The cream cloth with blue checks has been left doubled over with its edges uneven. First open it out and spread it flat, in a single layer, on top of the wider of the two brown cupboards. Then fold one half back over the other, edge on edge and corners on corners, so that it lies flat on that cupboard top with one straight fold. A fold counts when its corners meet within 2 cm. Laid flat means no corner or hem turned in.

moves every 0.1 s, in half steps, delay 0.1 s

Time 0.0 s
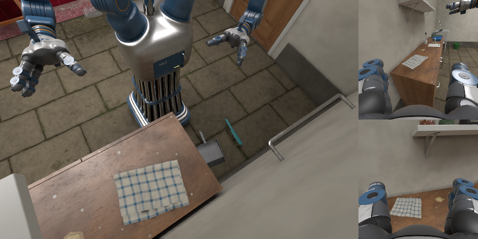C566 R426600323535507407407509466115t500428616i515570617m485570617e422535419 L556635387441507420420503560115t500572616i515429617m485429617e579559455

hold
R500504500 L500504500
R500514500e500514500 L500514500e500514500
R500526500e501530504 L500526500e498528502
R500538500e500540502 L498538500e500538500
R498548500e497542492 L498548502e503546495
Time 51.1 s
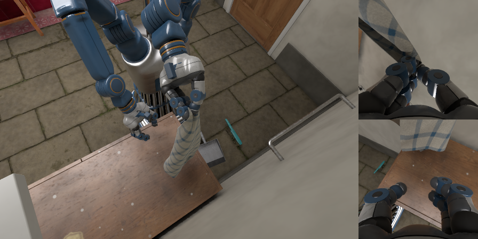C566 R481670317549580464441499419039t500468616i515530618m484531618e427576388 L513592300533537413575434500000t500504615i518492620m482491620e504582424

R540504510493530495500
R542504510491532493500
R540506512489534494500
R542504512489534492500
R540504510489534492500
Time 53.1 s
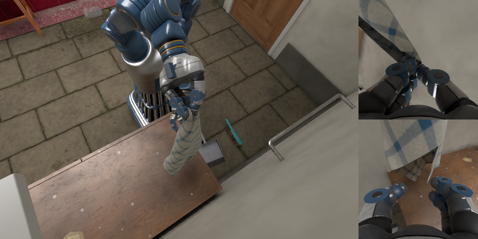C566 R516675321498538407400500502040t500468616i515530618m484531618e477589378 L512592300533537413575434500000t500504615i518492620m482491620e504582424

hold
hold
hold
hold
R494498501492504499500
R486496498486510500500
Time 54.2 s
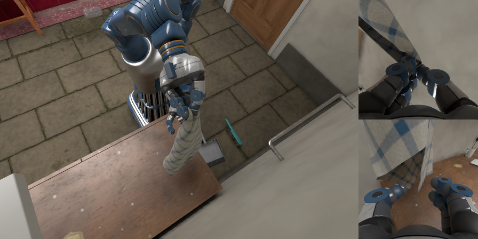C566 R512675317490524403401500510040t500468616i515530618m484531618e482593377 L513592300533537413575434500000t500504615i518492620m482491620e504582424

R490500473496502501500
R493500477496502501500
R493500483
R497500490
hold
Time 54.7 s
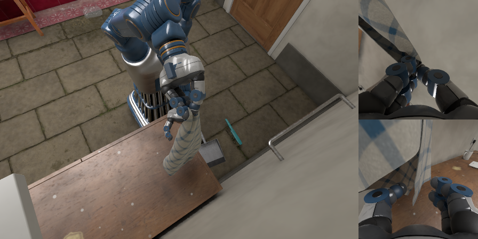C566 R510675311488521403401500513040t500468616i515530618m484531618e481595374 L513592300533537413575434500000t500504615i518492620m482491620e504582424

hold
R500498500t500503500i500497500m500496500
R502496500t500506500i500494500m500494500
R502496500
R502496500t500506500i500494500m500493500
R502496500t500506500i500494500m500493500
R502498500t500506500i500494500m500493500
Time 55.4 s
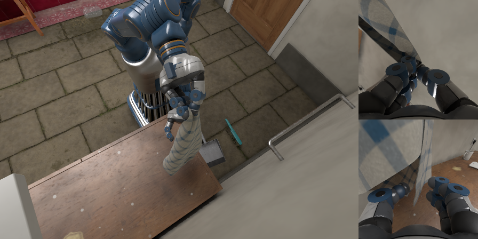C566 R510674310488521403401500512029t500474616i515525618m484526618e481595374 L513592300533537413575434500000t500504615i518492620m482491620e504582424

R502498500t500506499i500494499m500493499
Rt500506499i500494499m500493499
Rt500506500i500494500m500493500
Ri500495500m500494500
Rt500505500i500495500m500493502
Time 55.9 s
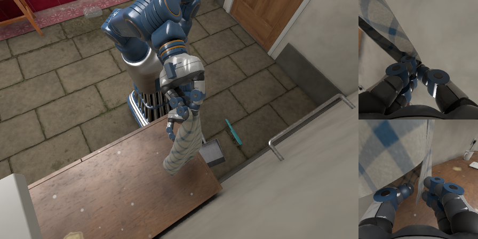C566 R510674310488521403401500512013t500482616i515518617m484517618e481595374 L513592300533537413575434500000t500504615i518492620m482491620e504582424

Rt500505500i500493503m500492501
Rt500505500i500493502
Rt500505500i500492500m500493498
Rt500505500i500492497
Rt500506500
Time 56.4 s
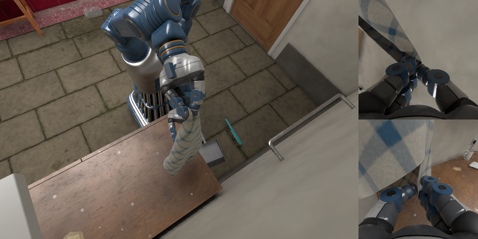C566 R510674310488521403401500512000t500488616i515511621m484509620e481595374 L513592300533537413575434500000t500504615i518492620m482491620e504582424

Rt500506499
hold
Rt500503499
Rt500501499
Rt500502499i500501501m501501501
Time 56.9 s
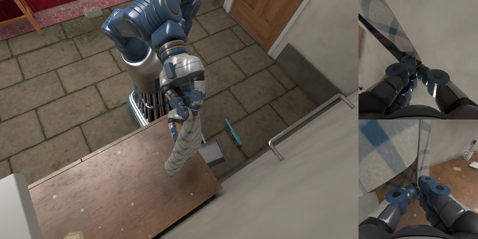C566 R510674310488521403401500512000t500492617i516508620m484508619e481595374 L513592300533537413575434500000t500504615i518492620m482491620e504582424

Rt500506496i499498499m501498499
Rt500510494i499495497m501495497
Rt500511493i499492496m500492496
Rt500511493
Rt500512493i499493496m501492496
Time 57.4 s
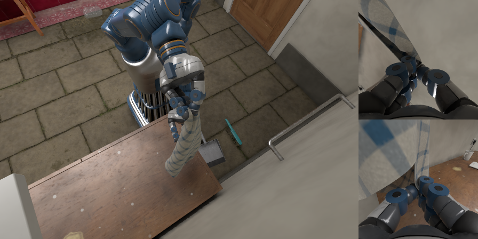C566 R510674310488521403401500512000t500493616i516507619m484508619e481595374 L513592300533537413575434500000t500504615i518492620m482491620e504582424

hold
Rt500511493
hold
hold
hold
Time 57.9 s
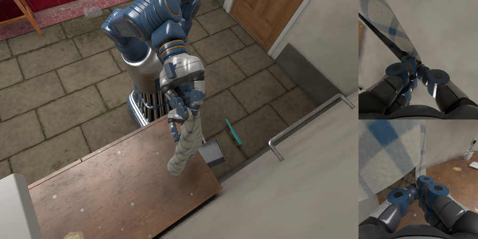C566 R510674310488521403401500512000t500494616i516507619m483508619e481595374 L513592300533537413575434500000t500504615i518492620m482491620e504582424

hold
hold
hold
hold
hold
